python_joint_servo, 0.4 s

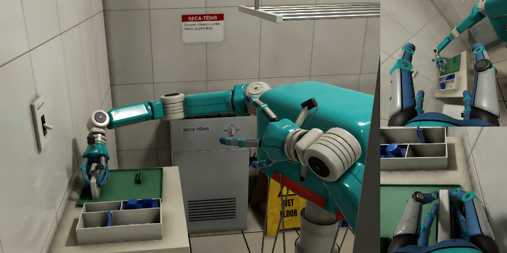R joints 65 58 -52 53 -59 67 -111, 642 -343 55, 33 65 -69, 41 -75 -51, 40, tips 0 -19 124, 22 0 124, 0 35 123, -20 0 124. L joints 52 42 3 107 -62 77 -113, 421 156 334, -1 -99 -14, -100 0 3, 126, tips 0 73 123, 73 0 123, 0 -73 123, -73 0 123. Torso joints 397. Base. Camera 922 776 638, -46 -82 -34, -87 50 -2
right.servo_j([1.139, 1.011, -0.915, 0.922, -1.027, 1.172, -1.938])
right.gripper.move(0.040)
right.move_thumb(0.000, -0.019, 0.124)
right.move_index(0.022, 0.000, 0.124)
right.move_middle(0.000, 0.035, 0.123)
right.move_ring(-0.020, 0.000, 0.124)
left.servo_j([0.905, 0.736, 0.054, 1.861, -1.073, 1.348, -1.970])
left.gripper.move(0.126)
left.move_thumb(0.000, 0.073, 0.123)
left.move_index(0.073, 0.000, 0.123)
left.move_middle(0.000, -0.073, 0.123)
left.move_ring(-0.073, 0.000, 0.123)
torso.move(0.397)
base.move(0.000, 0.000, 0.000)

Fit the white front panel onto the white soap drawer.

right.gripper.move(0.017)
right.move_thumb(0.000, 0.018, 0.092)
right.move_index(-0.026, 0.000, 0.074)
right.move_middle(0.000, -0.018, 0.084)
right.move_ring(0.027, 0.000, 0.076)
